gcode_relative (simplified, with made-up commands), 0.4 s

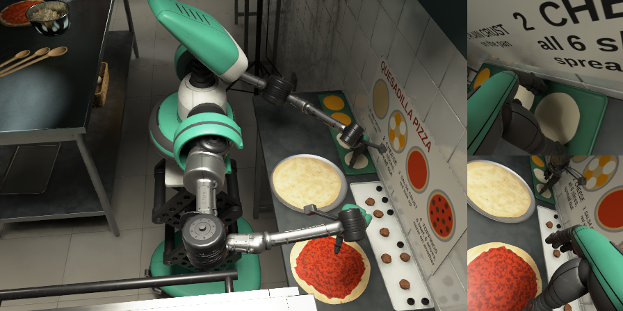R 380 -416 176, 2 2 -100, 51 86 2, 96, tips 15 -12 123, 21 106 124, 4 106 125, -13 107 122, -28 104 102. L 570 -9 24, 1 2 -100, -63 -77 -2, 88, tips 15 5 124, 24 -98 125, 6 -98 125, -10 -40 66, -21 -39 59. Base. Camera 32 -1015 1162, 6 68 -73, 100 -9 -1

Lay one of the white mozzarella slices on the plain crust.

T2 G91 G1 X-0.2 Y-0.4 Z-8.8 A0.0 B0.0 C0.0 S87.5
